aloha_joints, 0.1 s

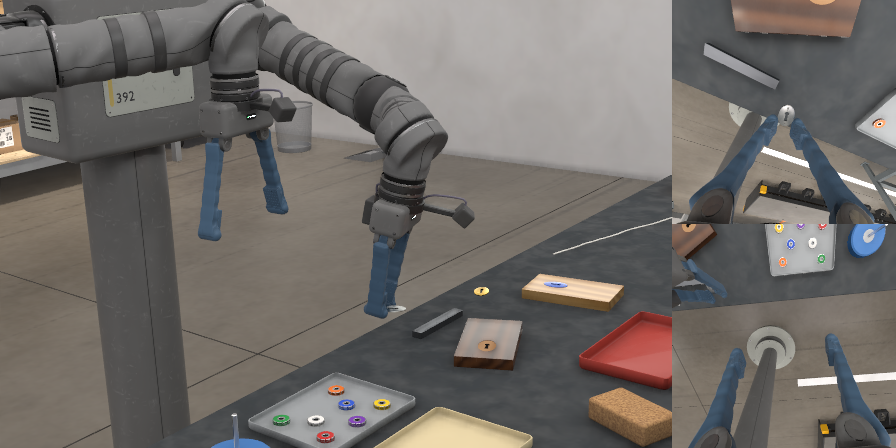R joints 94 37 -87 104 132 -115 96, 509 -146 212, 0 0 -100, 16 -99 0, 124. L joints 68 9 -66 60 114 -122 112, 591 27 58, -18 -9 -98, 39 -92 2, 20. Camera 1543 -986 591, -69 67 -28, 71 71 -4
[1.180, 0.153, -1.159, 1.052, 1.994, -2.127, 1.954, 0.16, 1.633, 0.654, -1.526, 1.816, 2.305, -2.008, 1.671, 1.00]

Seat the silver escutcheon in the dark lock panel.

[1.191, 0.194, -1.131, 1.048, 1.898, -1.968, 2.164, 0.16, 1.633, 0.654, -1.526, 1.816, 2.305, -2.008, 1.670, 1.00]
